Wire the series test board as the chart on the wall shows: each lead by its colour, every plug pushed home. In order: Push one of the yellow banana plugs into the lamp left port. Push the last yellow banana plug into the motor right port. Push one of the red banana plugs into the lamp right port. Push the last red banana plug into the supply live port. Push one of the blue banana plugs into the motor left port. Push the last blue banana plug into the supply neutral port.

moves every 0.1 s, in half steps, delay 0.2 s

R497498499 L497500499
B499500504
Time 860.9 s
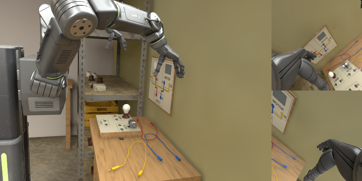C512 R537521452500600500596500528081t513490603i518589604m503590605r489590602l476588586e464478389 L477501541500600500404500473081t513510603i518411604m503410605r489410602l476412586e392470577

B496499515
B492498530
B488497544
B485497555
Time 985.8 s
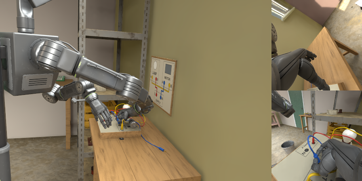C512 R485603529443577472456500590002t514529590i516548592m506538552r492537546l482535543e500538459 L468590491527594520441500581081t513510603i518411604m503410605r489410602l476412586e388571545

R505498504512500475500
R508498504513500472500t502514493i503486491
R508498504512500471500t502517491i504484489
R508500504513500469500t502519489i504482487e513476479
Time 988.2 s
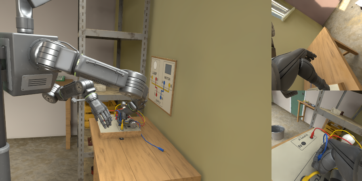C512 R487606530471594485456500590000t516533590i516541591m505538552r492537546l482535543e504533451 L468590491528594520441500581081t513510603i518411604m503410605r489410602l476412586e388571545

R497496499t499491501i498513501r500498507l501498506
Rt498489501i498514501m500499507r500499506l500499505
Rt498490500i498511500m500500506
Rt499493500i499505500m500500505r500500502
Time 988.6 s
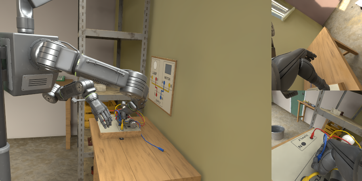C512 R487605530471595486456500590001t515529590i515549591m505537557r492534553l483533547e504532451 L468590491527594520441500581081t513510603i518411604m503410605r489410602l476412586e388571545

Ri500500501m500501505l500500501
Ri500498500m500501506
Rm500501505
R496496498501500497500t501500500
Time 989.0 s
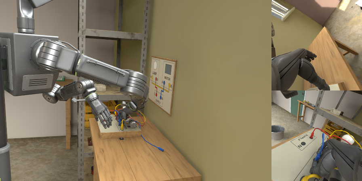C512 R487605531471595486456500590013t514521590i514556592m505536562r492534555l482533550e504532451 L468590491527594520441500581081t513510603i518411604m503410605r489410602l476412586e388571545

R496488498503500493500t501501500i500499500
R497478499506500487500t501502500m500500502
R498472501509500484500
R501474502508500483500t500502500m500501500
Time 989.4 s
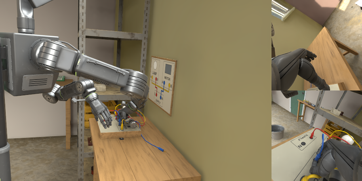C512 R487604530472595486456500590012t514522590i514555592m505537566r492534555l482533550e504532450 L468590491527594520441500581081t513510603i518411604m503410605r489410602l476412586e388571545

R505482504508500483500m500501497
R504492502506500487500m500500497
R502496503504500492500
Rm500499499
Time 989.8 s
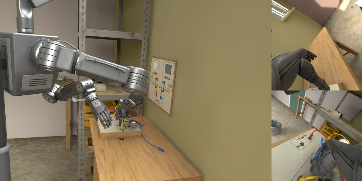C512 R488601531482598491456500590010t515524590i514555592m505538565r492534555l482533550e506528448 L468590491527594520441500581081t513510603i518411604m503410605r489410602l476412586e388571545

Rm500499499
hold
Rm500500499
hold
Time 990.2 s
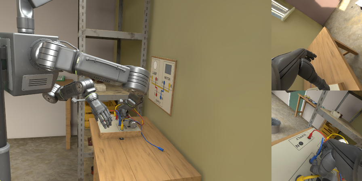C512 R489601531484598492456500590009t515525590i515554592m505537563r492534555l482533550e506528447 L468590491527594520441500581081t513510603i518411604m503410605r489410602l476412586e388571545

Rt500500499
hold
hold
hold
R497500499
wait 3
Rt499502501i500497500
Rt500504501i501495500
Ri501495500
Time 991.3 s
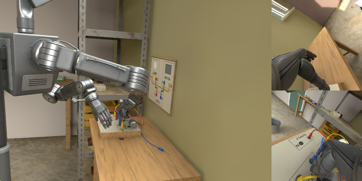C512 R489601531484598492456500590009t515525589i515554592m505537562r492534555l482533550e506528447 L468590491527594520441500581081t513510603i518411604m503410605r489410602l476412586e388571545

Ri501495500
Rt500502500i501495500
Ri500499500
Rt499500500i500501499
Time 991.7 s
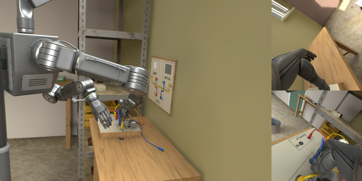C512 R489601531484598492456500590002t515529590i516549592m505537562r492534555l482533550e506528447 L468590491527594520441500581081t513510603i518411604m503410605r489410602l476412586e388571545

Rt500508496i501490495m500500499r500500499l500500499
Rt502516490i503482488m500500497r500500497l500500498
Rt504522485i506477483l501500498
Rt504523484m500500497l501500498
Rm500500497r500500498l501501498
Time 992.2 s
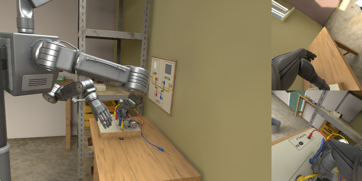C512 R489601531484598492456500590001t514529591i515548592m505537561r492534555l482533549e506528447 L468590491527594520441500581081t513510603i518411604m503410605r489410602l476412586e388571545

Rt504523483i506477482r500500498
Ri506477481m500500497r500500498l500500498
hold
Rt504524482i506476481m500500498r500500498l500500498
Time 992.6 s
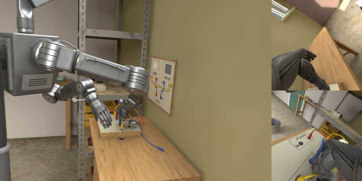C512 R489601531484598492456500590001t514529591i515548593m505537557r492534551l483534546e506528447 L468590491527594520441500581081t513510603i518411604m503410605r489410602l476412586e388571545

Rm500500498r500500498
R499504498499500498500
R499508498501500497500
R499512498i506476480m500501498r500501499l500501499
R499518498
R499522498
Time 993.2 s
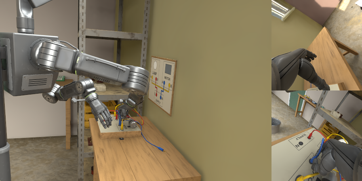C512 R489601531484598492456500590001t514529592i515548593m505537554r492534549l482534544e506528447 L468590491527594520441500581081t513510603i518411604m503410605r489410602l476412586e388571545

R499524498
R499524498t504524482r499501499l500501499
R498524497e498504511
R497528495e497508509
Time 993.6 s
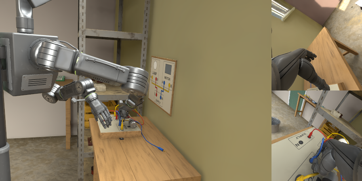C512 R489602532485599493456500590002t514529591i515548592m505538553r492534548l482534544e505529448 L468590491527594520441500581081t513510603i518411604m503410605r489410602l476412586e388571545

R497532495
R497536495
R498540494t504525484i506476483r500501499
R497542495
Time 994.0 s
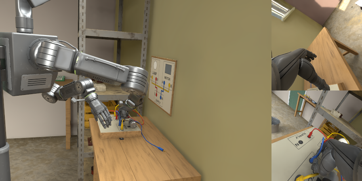C512 R489603532485599493456499590002t514528590i515548591m505538553r491535547l482535543e505528449 L468590491528594520441500581081t513510603i518411604m503410605r489410602l476412586e388571545

R494536492
R492528491
hold
Rt505514491
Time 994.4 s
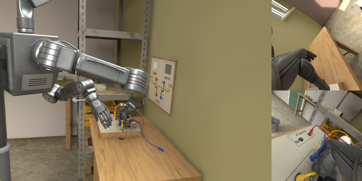C512 R490606532484599493457500590000t514530590i515548591m505538553r491536547l482535543e505530449 L468590492527594520441500581081t513510603i518411604m503410605r489410602l476412586e388571545

Ri505479484
R492506488
Rt506515490i505478484
R492506488
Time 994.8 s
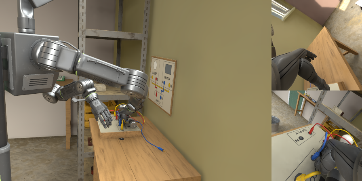C512 R490608533485599493457500590000t512538587i516545591m505538552r491536547l482535543e505531450 L468590492527594520441500581081t513510603i518411604m503410605r489410602l476412586e388571545

R492502488
R493498490t507515488i506478482
Rt507516488
Ri506477481
hold
Rt507516487
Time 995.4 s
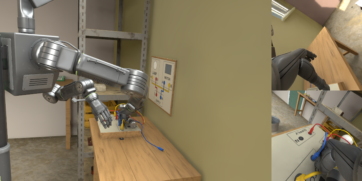C512 R490608533485599492457500590000t511539588i516545592m505538552r491536547l482535543e505531450 L468590492527594520441500581081t513510603i518411604m503410605r489410602l476412586e388571545

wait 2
R495486489t506514489i505479483m500500501r500500501l500500501 L498498504
R496468491t505504496i503490492m500500503l501498502 L497496509499498496500e497490521
R499444488499500498500t503491502i500504498m500500505r500498505l500499504 L497492521498496494500e494482538
R504422488501504497500t502486503i499509499m500499505r500498507l500499504 L494488528499494491500e486484540
R512396482502510496500t502486504i499509500l500499503 L494486542498492489500
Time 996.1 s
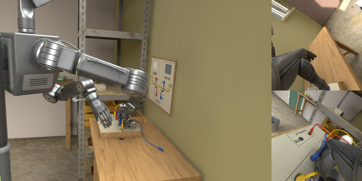C512 R490607533485599492456500590000t511539589i516545592m505538553r491536547l482535543e505530449 L468590493528594520441500581081t513510603i518411604m503410605r489410602l476412586e388570546

R523378477503518493500t503490501m500500502l500500502 L494484552497490485500
R538376467505526489500m500500505r500500502e512422435 L496484563496490483500
R550386457504536485500t501499499m500500504l500500501 L496484565496490483500
R558410447503542483500l500500501 L496482565496488483500
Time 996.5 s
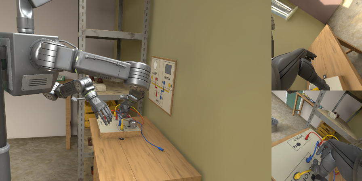C512 R492592530486599494461500592008t513525591i515554592m505537558r492534554l482533547e507521443 L468588498532592520438505578081t513510603i518411604m503410605r489410602l476412586e384568552

R561432440503546483500 L494484564497488485500
R562456437502546482500 L494482564499488484500
R562474437501546480500l501500501 L496484565499488484500
R560488438499546481500 L496484565498488482500
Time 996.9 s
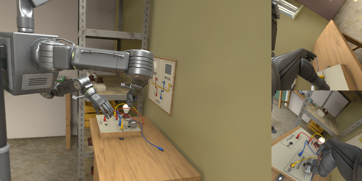C512 R501576522494600498482501598009t515524590i515555592m505537562r492534555l481534549e508510430 L468585509540590520434513574081t513510603i518411604m503410605r489410602l476412586e376568557

R560498438498548479500 L496484565498488482500
R560508438497548481500l500499501 L494484564498486482500
R560516438497548481500 L494482564499486484500
R560524436494548480500 L494484564499486484500
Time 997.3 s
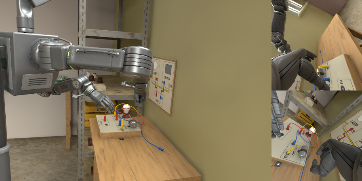C512 R512573512505600499508501600009t514524590i515555592m505537562r492534555l482534549e506508418 L467582519546586522431520569081t513510603i518411604m503410605r489410602l476412586e368567561

R559532437494548480500 L496484565499486484500
R559540437492548481500 L496486565501486483500
R559546437492548481500 L494486567501486483500
R560556436489548481500e501512502 L493486565501486483500
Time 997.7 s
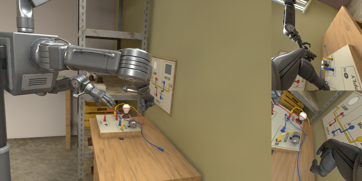C512 R523577502514599494534501594009t514524590i515555592m505537562r492534555l482533550e503510411 L467580530552582525428527564081t513510603i518411604m503410605r489410602l476412586e362566563

R560564436488548482500 L494486564501486483500
R560578438486546483500 L494488564501486483500
R557588441486546486500 L494490564501486483500
R548592449487538487500 L496494558500486486500
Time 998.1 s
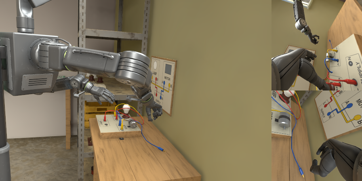C512 R533586492521597484558501581009t514524590i515555592m505537562r492534555l482533550e503513410 L466577540557576529426534558081t513510603i518411604m503410605r489410602l476412586e355565565

R535590460491530489500 L496496551501488487500
R521576474493518493500 L496502537501490490500
R510558486497510495500 L496504527
R503536493
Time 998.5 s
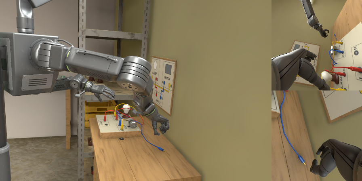C512 R542600483523593473575501566009t514524590i515555592m505537562r492534555l482533550e504518416 L466576550561572534425540552081t513510603i518411604m503410605r489410602l476412586e351565565

hold
hold
hold
hold
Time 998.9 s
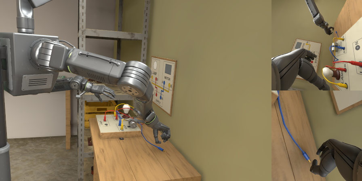C512 R544608481523593470578500563009t514524590i515555592m505537562r492534555l482533550e505522419 L466577554562570536424542551081t513510603i518411604m503410605r489410602l476412586e349565564

R497502502497500499500
R495506503496502498500
R493516507491502494500
R492524510489502491500e507514539
R491532511487500487500e507518546
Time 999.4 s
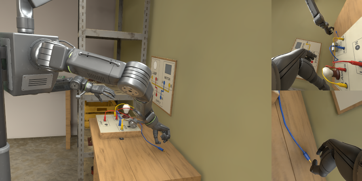C512 R544608481524592469578501563009t514524590i515555592m505537562r492534555l482533550e505522420 L466577554562570536424542550081t513510603i518411604m503410605r489410602l476412586e349565564

R491534511488500489500
R492532510490500492500
R493528504494500494500
R495522503495500496500
